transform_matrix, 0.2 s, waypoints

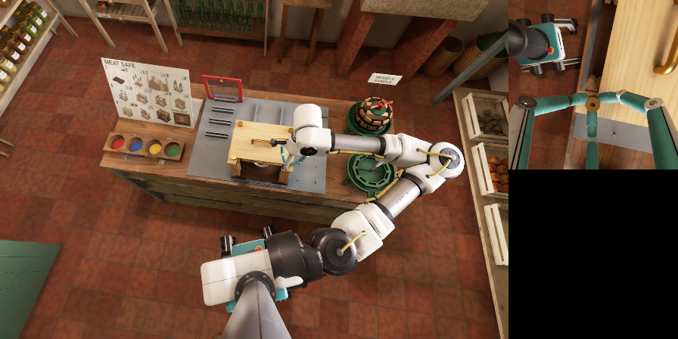R 369 -222 215, -3 8 -100, 77 -63 -8, 16, tips 0 -15 199, 12 7 199, -14 6 199. Base. Camera 50 -22 1074, 35 -7 -93, -21 -98 -1
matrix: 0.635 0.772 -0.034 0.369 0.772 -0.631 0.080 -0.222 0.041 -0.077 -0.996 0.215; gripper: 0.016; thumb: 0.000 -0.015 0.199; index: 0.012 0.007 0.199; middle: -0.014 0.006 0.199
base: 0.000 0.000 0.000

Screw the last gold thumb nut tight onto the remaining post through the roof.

matrix: 0.973 0.227 -0.041 0.369 0.230 -0.970 0.082 -0.222 -0.021 -0.089 -0.996 0.215; gripper: 0.001; thumb: 0.000 -0.003 0.195; index: -0.004 0.000 0.193; middle: 0.000 0.000 0.194
